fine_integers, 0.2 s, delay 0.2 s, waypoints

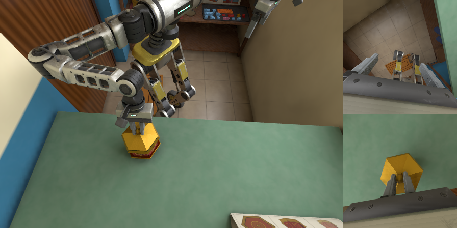R 303 -453 176, 20 -24 -95, -76 -65 0, 19. L 364 174 307, 0 0 -100, 0 -100 0, 110. Base. Camera 531 -546 745, -29 36 -89, 73 68 3
30330,-45293,17558,27017,-12510,4358,1876,36418,17410,30672,31410,8,26,11000,0,0,0

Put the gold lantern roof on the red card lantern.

30396,-45286,17362,27084,-12509,4272,4656,36375,17431,30669,31418,4,21,11000,1,2,0
